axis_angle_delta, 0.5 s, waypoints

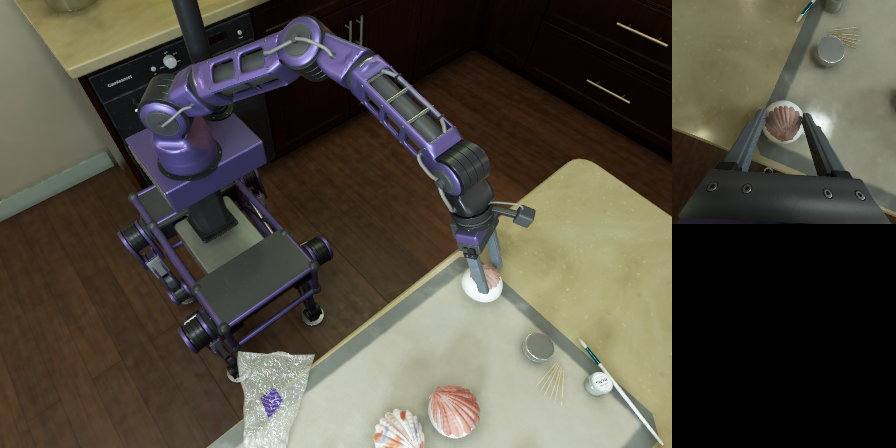R 713 268 959, 43 13 -89, 29 -96 1, 54. Camera 844 -188 1666, -46 36 -81, 63 78 -2

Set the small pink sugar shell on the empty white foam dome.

position: 0.0 0.0 0.0; rotation: -0.81 0.41 0.41 0.3; gripper: 7.2
